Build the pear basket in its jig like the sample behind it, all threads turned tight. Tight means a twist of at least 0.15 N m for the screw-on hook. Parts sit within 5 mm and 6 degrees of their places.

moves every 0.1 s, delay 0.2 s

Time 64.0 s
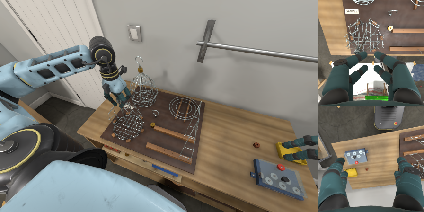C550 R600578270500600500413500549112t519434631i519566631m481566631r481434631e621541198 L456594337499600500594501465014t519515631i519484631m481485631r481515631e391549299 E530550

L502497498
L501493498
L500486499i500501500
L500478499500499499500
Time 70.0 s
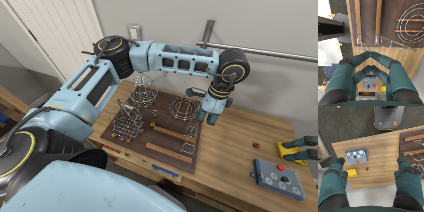C550 R600578269500600500413500549112t519434631i519566631m481566631r481434631e620541198 L542593313499600497534503594000t519505630i519493631m481495630r481506630e468541330 E530550

L498498499
L496496500500501500500
L492494501
L486492502500501500500
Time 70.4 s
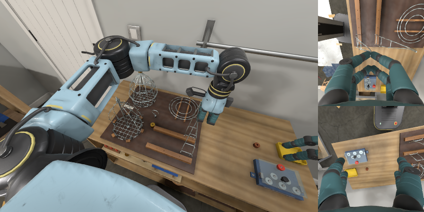C550 R600578269500600500413500549112t519434631i519566631m481566631r481434631e620541198 L542592313499600497534503594000t519505630i519493631m481495630r481506630e468541329 E530550

L478490504500502500500
L469488506500503500500
L459489508500504500500
L450490509500505501500
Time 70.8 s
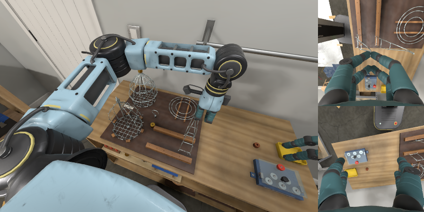C550 R600578269500600500413500549112t519434631i519566631m481566631r481434631e620541198 L536589314499600497536503593000t519505630i519493631m481495630r481506630e462540331 E530550

L442493510500507501500
L437495512500508501500
L433497513500509501500
L431499513500510501500
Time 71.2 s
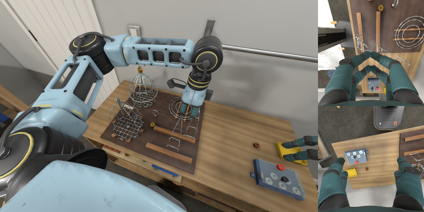C550 R600578269500600500413500549112t519434631i519566631m481566631r481434631e620541198 L522587317499600498542502591000t519505630i519493631m481495630r481506630e444540331 E530550

L431500513500511501500e432508481
L431501513500511501500e432508474
L431501514500511501500e436509468
L432501515500512501500e439512463
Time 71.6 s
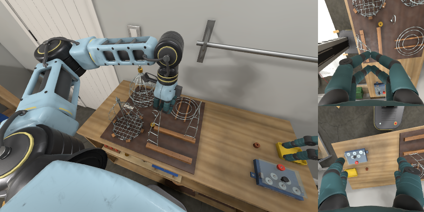C550 R600578269500600500413500549112t519434631i519566631m481566631r481434631e620541198 L499586322499600498552502586000t519505630i519493631m481495630r481506630e421543326 E530550

L433501517500513501500e445512459
L433501517500513501500
L436502517500512501500
L440502517500512501500
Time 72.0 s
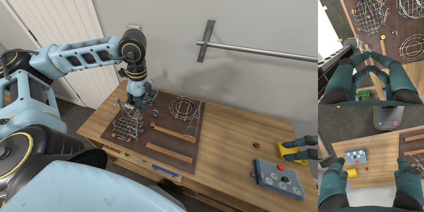C550 R600577269500600500413500549112t519434631i519566631m481566631r481434631e621541198 L477587327499600499563502577000t519505630i519493631m481495630r481506630e401546312 E530550

L448503515500510501500
L455503514500509501500
L465503511500507501500
L474503508501505501500
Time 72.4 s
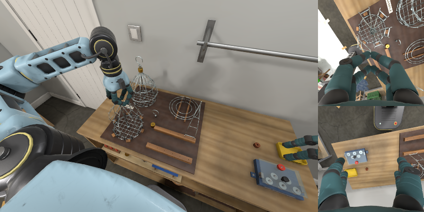C550 R600577270500600500413500549112t519434631i519566631m481566631r481434631e621541198 L458587333499600499573502569000t519505630i519493631m481495630r481506630e391550298 E530550

L483502505501503501500
L490501502501502501500
hold
L498500500
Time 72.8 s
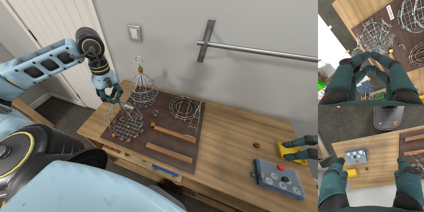C550 R600577270500600500413500549112t519434631i519566631m481566631r481434631e621541198 L449589336498600499577502564000t519505630i519493631m481495630r481506630e389551293 E530550

hold
hold
hold
hold
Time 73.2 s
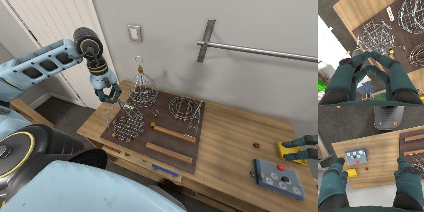C550 R600577270500600500413500549112t519434631i519566631m481566631r481434631e621541198 L448589336498600499577502564000t519505630i519493631m481495630r481506630e388551293 E530550

hold
L501499498t500489495i500521488
L501499497
hold
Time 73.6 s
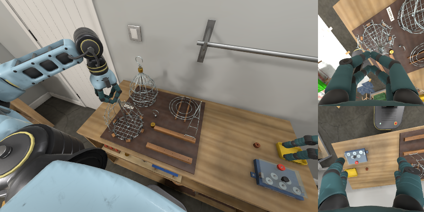C550 R600577270500600500413500549112t519434631i519566631m481566631r481434631e621541198 L448589336498600499577502564000t519505630i519493631m481495630r481506630e388551293 E530550

hold
hold
L499503499
L499507499
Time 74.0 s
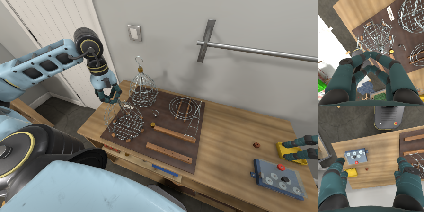C550 R600577270500600500413500549112t519434631i519566631m481566631r481434631e621541198 L448589336498600499577502564000t519506631i519493631m481495630r481506630e388551293 E530550

L499509498
L499508498500501500500
L500507498
L500507499
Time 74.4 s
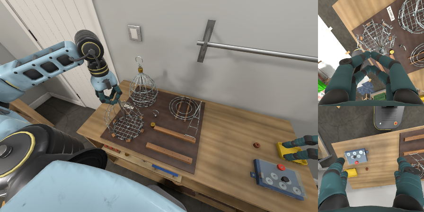C550 R600577270500600500413500549112t519434631i519566631m481566631r481434631e621541198 L448591336498600499577502564000t519506631i519493631m481495630r481506630e388551292 E530550

L500506499
L499506499
hold
hold
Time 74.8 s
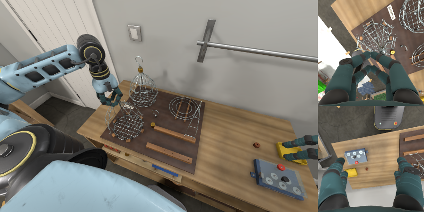C550 R600577270500600500413500549112t519434631i519566631m481566631r481434631e621541198 L448593336498600499578502563000t519506631i519493631m481495630r481506630e388551292 E530550

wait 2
Lt500494498i500511495m500508496r500492496
Lt500501500i500501500m500501500r500501500
Lt500502500i500498500m500498500r500502500
Lt500504500i500496500m500496500r500504500
Lt500507500i500493499m500493500r500506500
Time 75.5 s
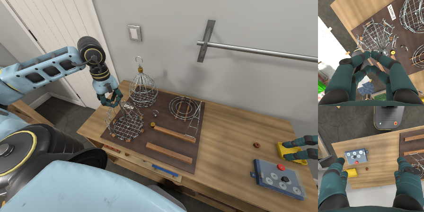C550 R600577270500600500413500549112t519434631i519566631m481566631r481434631e621541198 L448594336498600499578502563000t519507631i519492632m481494630r481507630e388551292 E530550

Lt500507500i500493499m500493500
Li500496500r500505501
Lt500503500m500496501
Lt500503500
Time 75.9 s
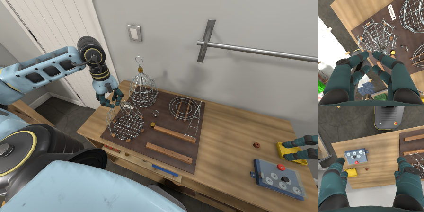C550 R600577270500600500413500549112t519434631i519566631m481566631r481434631e621541198 L448594336498600499578502563013t519514631i519485631m481487631r481513630e388551292 E530550

hold
L499500498m500499500
Lt500502501
L498497498
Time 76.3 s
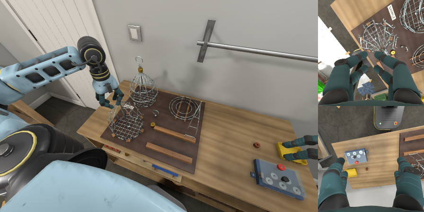C550 R600577270500600500413500549112t519434631i519566631m481566631r481434631e621541198 L448594336498600499578502563014t519515630i519485631m481485631r481515631e388551292 E530550

L499493498t500501501
L500486498
L501478499t500499500
L512474500500498500500
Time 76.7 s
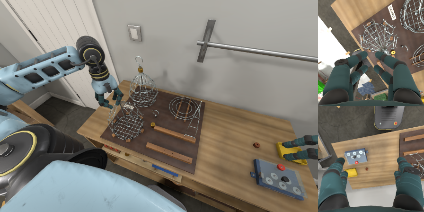C550 R600577270500600500413500549112t519434631i519566631m481566631r481434631e621541198 L448593335498600499578502563016t519517631i519485631m481485631r481515631e388551292 E530550

L531474500500495500500
L552481501500492500500t500499500
L567489502500490499500
L576497503500489499500e548487556
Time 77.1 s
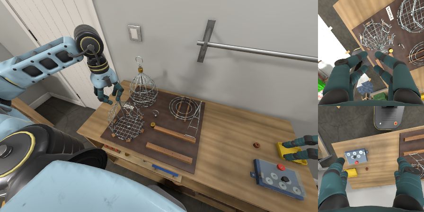C550 R601577270500600500413500549112t519434631i519566631m481566631r481434631e621541198 L456584336498600500575502567015t519516631i519485631m481485631r481515631e393549301 E530550

L578501502500489499500e555486553
L579502502500488499500e561485548
L578504501501488499500
L579505501501488498500
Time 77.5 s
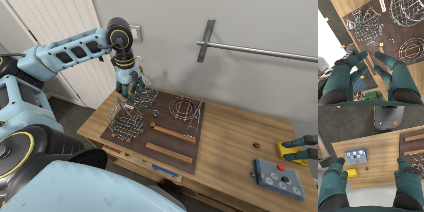C550 R600578269500600500413500549112t519434631i519566631m481566631r481434631e621541198 L481584337498600499565502576014t519515631i519485631m481485631r481515631e410545319 E530550

L579506502501488498500
L579507502501489498500
L578508503501489498500
L578509502501489499500
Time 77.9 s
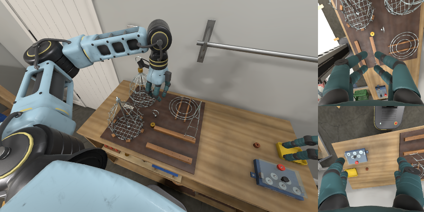C550 R600577269500600500413500549112t519434631i519566631m481566631r481434631e620541198 L505585338498600499556502583014t519515631i519485631m481485631r481515631e434542330 E530550

L578510502501488498500
L575509502502488498500
L570509503502489498500
L558508502502491498500
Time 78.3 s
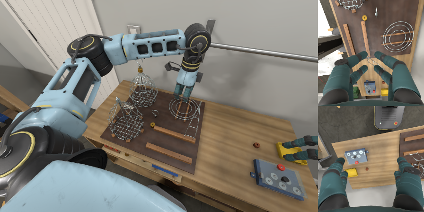C550 R600577269500600500413500549112t519434631i519566631m481566631r481434631e620541198 L534588339499600499543502590014t519515631i519485631m481485631r481515631e459542331 E530550

L543506502501493498500
L526504502
L512502502501498499500
hold
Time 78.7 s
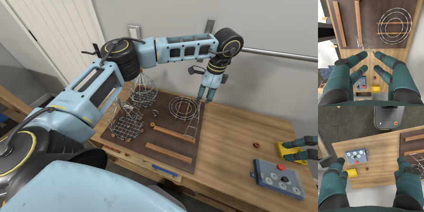C550 R600578269500600500413500549112t519434631i519566631m481566631r481434631e620541198 L550590339499600499535501594014t519515631i519485631m481485631r481515631e476542327 E530550

hold
hold
hold
hold
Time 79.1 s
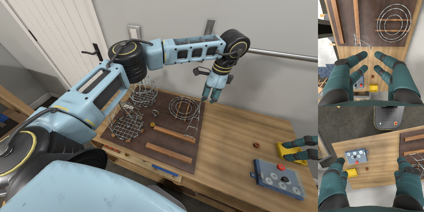C550 R600577269500600500413500549112t519434631i519566631m481566631r481434631e620541198 L553591340500600500534500594014t519515631i519485631m481485631r481515631e477542326 E530550

hold
L497499501
hold
hold
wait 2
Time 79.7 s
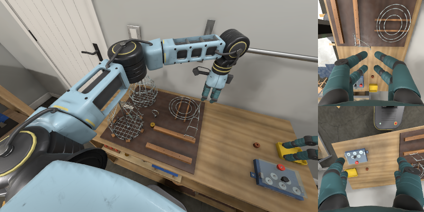C550 R600577269500600500413500549112t519434631i519566631m481566631r481434631e620541198 L552591340500600500534500594014t519515631i519485631m481485631r481515631e477542326 E530550

L498504499
L498509498
L497516498
L497521498
L498521498
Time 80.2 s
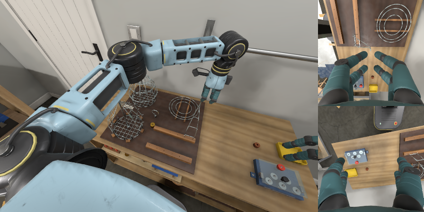C550 R600577269500600500413500549112t519434631i519566631m481566631r481434631e620541198 L552594340500600500534500594014t519515631i519485631m481485631r481515631e477543327 E530550

L498517498
L498510499
L498504499
hold
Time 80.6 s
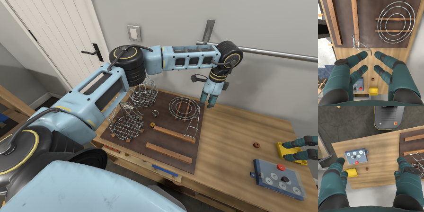C550 R600577269500600500413500549112t519434631i519566631m481566631r481434631e620541198 L552600340500600500534500594014t519515631i519485631m481485631r481515631e476546327 E530550

Lt500494500i500506500m500505500r500495500
hold
Lt500494500m500505500r500495500
Lt500494500i500506500m500505500r500495500
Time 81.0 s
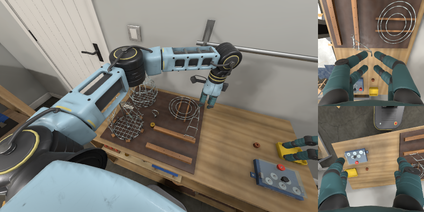C550 R600577269500600500413500549112t519434631i519566631m481566631r481434631e620541198 L552600340500600500534500594007t519511632i519488631m481488631r481512631e476546327 E530550

Lt500494500i500506500m500505500r500495500
L498496500m500505500r500495500
L498492500t500497498i500504498m500503499r500497499
L498488500t500492495i500512493m500509495r500491495
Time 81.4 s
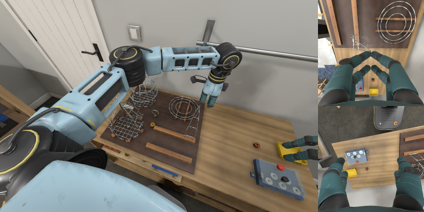C550 R600577269500600500413500549112t519434631i519566631m481566631r481434631e620541198 L552600340500600500534500594000t519507632i519491632m481492631r481507631e476546327 E530550

L498485499t500488493i500519489m500516491r500484491
L498484499t500487493i500521488m500517490r500482490
L499484499
L499489499
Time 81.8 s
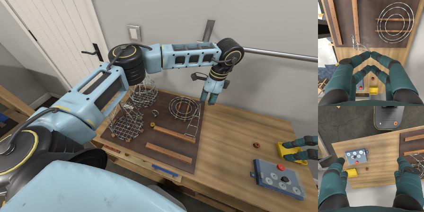C550 R600577269500600500413500549112t519434631i519566631m481566631r481434631e620541198 L552595340500600500534500594000t519505631i519493631m481494630r481505630e476544327 E530550

Li500520490
L498498499
hold
hold
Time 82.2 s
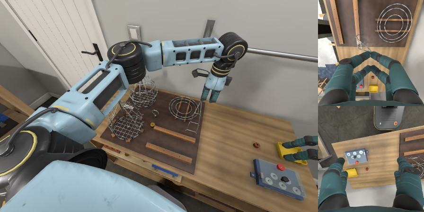C550 R600577269500600500413500549112t519434631i519566631m481566631r481434631e620541198 L552593340500600500534500594000t519505630i519492631m481495630r481505630e476543327 E530550

L498498500
L496496500
L492493499500499500500
L487491499500498500500
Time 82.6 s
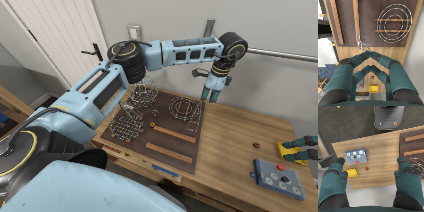C550 R600577269500600500413500549112t519434631i519566631m481566631r481434631e620541198 L552592340500600500534500594000t519505630i519492631m481495630r481505630e476543327 E530550

L478489498500496500500
L469488498500495500500t500489495i500521488e471491508
L459488497500494500500e462493510
L450490497500492500500e453496510
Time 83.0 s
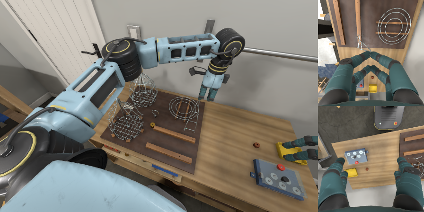C550 R600577269500600500413500549112t519434631i519566631m481566631r481434631e620541198 L546589339500600501531499595000t519505630i519492631m481495630r481505630e470541329 E530550

L442493497499491500500e446499508
L436497497499490501500
L432500496499490501500
L430502496499489501500
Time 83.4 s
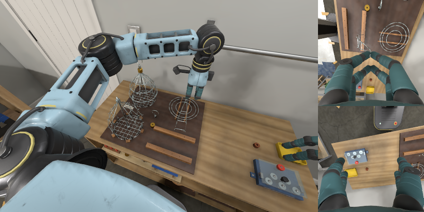C550 R600577269500600500413500549112t519434631i519566631m481566631r481434631e620541198 L526586338501600501520499598000t519505631i519493631m481495630r481505630e452540332 E530550

L429502496499489501500
L429502497499489501500
L430502497499489501500
L430502497499489501500
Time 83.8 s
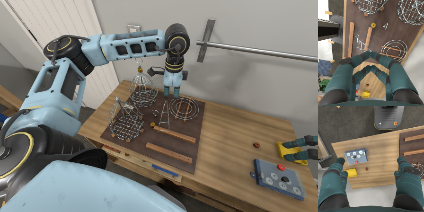C550 R600577269500600500413500549112t519434631i519566631m481566631r481434631e620541198 L506587337501600501509499600000t519505631i519493631m481495630r481505630e430542329 E530550

L430501497499490501500
L431501498499490501500
L434501499499491501500
L438502499499491501500
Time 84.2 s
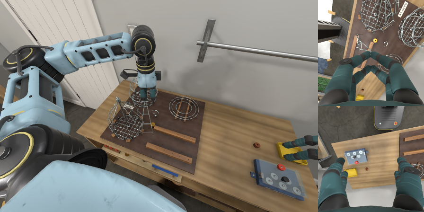C550 R600577269500600500413500549112t519434631i519566631m481566631r481434631e621541198 L483588337501600501497500600000t519505631i519493631m481495630r481505630e409545318 E530550

L445502500499492502500
L453503500499493501500
L463503500499495501500
L472503500499496501500
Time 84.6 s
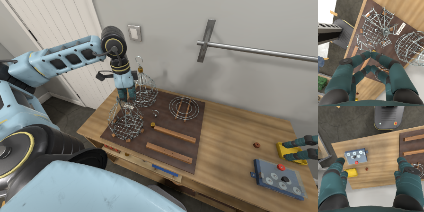C550 R600577270500600500413500549112t519434631i519566631m481566631r481434631e621541198 L464588337501600500487500599000t519505631i519493631m481495630r481505630e396548305 E530550

L482502500
L489501500
hold
hold
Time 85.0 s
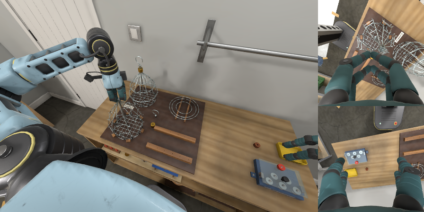C550 R600577270500600500413500549112t519434631i519566631m481566631r481434631e621541198 L456589337500600499484501599000t519505631i519493631m481495630r481505630e392550300 E530550

hold
hold
hold
hold
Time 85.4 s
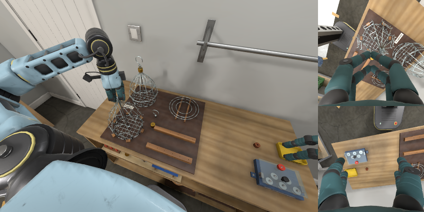C550 R600577270500600500413500549112t519434631i519566631m481566631r481434631e621541198 L456589337500600499484501599000t519505631i519493631m481495630r481505630e392550299 E530550

L501500498
hold
hold
hold
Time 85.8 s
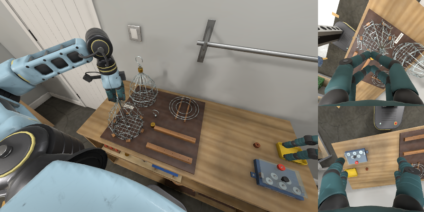C550 R600577270500600500413500549112t519434631i519566631m481566631r481434631e621541198 L456590337500600499484501599000t519505631i519493631m481495630r481505630e392550299 E530550

hold
hold
L500500499500499500500
L500500500499499500500
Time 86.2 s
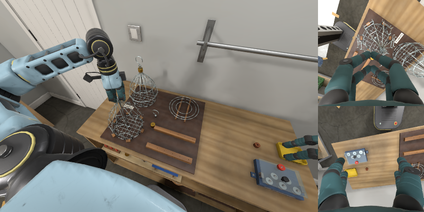C550 R600577270500600500413500549112t519434631i519566631m481566631r481434631e621541198 L456590337500600499484501599000t519505631i519493631m481495630r481505630e392550299 E530550

L501501500
L501501500499500499500
L501501500499500499500
L500501500
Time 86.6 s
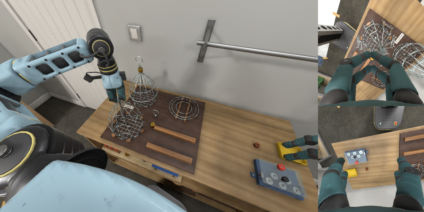C550 R600577270500600500413500549112t519434631i519566631m481566631r481434631e621541198 L457590337500600498483502598000t519505631i519493631m481495630r481505630e392549300 E530550

L500501500499500500500
L500500499499500500500
hold
hold
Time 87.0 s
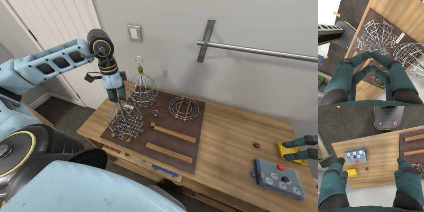C550 R600577270500600500413500549112t519434631i519566631m481566631r481434631e621541198 L457590338501600497483503598000t519505631i519493631m481495630r481505630e392549300 E530550

hold
hold
L500500499t500490495i500522487
hold
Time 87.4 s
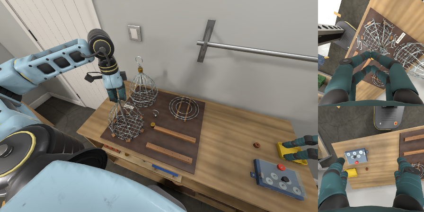C550 R600577270500600500413500549112t519434631i519566631m481566631r481434631e621541198 L457590338501600496483504598000t519505631i519493631m481495630r481505630e392549300 E530550

hold
L499500499
L499500499
L499500499499500499500
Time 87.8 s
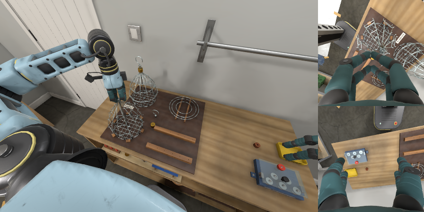C550 R600577270500600500413500549112t519434631i519566631m481566631r481434631e621541198 L457591338501600496483504598000t519506631i519493631m481495630r481505630e392549300 E530550

L500501499
L500503499
L500505499
L500506499
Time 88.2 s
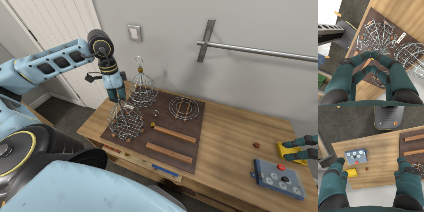C550 R600577270500600500413500549112t519434631i519566631m481566631r481434631e621541198 L457591338501600495483505598000t519506631i519493631m481495630r481505630e392550300 E530550

L500506499
L500506499
L499506499
hold
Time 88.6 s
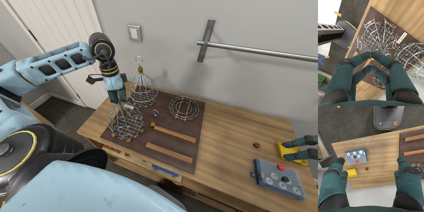C550 R600577270500600500413500549112t519434631i519566631m481566631r481434631e621541198 L457594338502600495483505598000t519506631i519493631m481495630r481505630e392550300 E530550

L500502499
hold
hold
hold
L499496499
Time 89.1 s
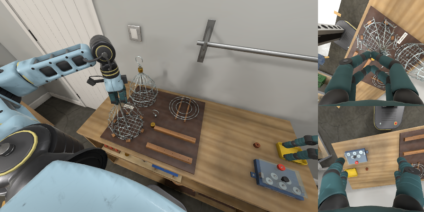C550 R600577270500600500413500549112t519434631i519566631m481566631r481434631e621541198 L457595338502600495483505598000t519506631i519493631m481495630r481505630e392550300 E530550

L499492499
L499488499
L500488499
L500491498
hold
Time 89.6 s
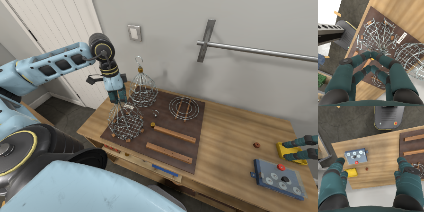C550 R600577270500600500413500549112t519434631i519566631m481566631r481434631e621541198 L457592338502600496483505598000t519506631i519493631m481495630r481505630e392550300 E530550

L500497498501500501500
hold
hold
L499499499501500500500
